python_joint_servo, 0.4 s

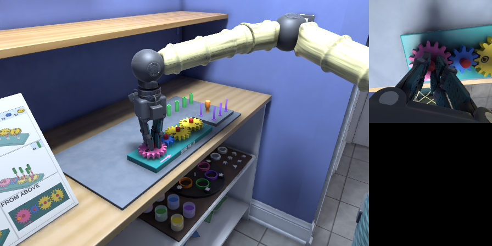R joints 103 29 78 99 101 82 -93, 738 -7 72, 0 0 -100, -32 -95 0, 12. Torso joints 563. Base. Camera 215 474 491, 57 -69 -45, -77 -64 0
arm.servo_j([1.800, 0.499, 1.355, 1.735, 1.756, 1.436, -1.618])
arm.gripper.move(0.012)
torso.move(0.563)
base.move(0.000, 0.000, 0.000)

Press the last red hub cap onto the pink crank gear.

arm.servo_j([1.789, 0.497, 1.347, 1.733, 1.746, 1.424, -1.618])
arm.gripper.move(0.000)
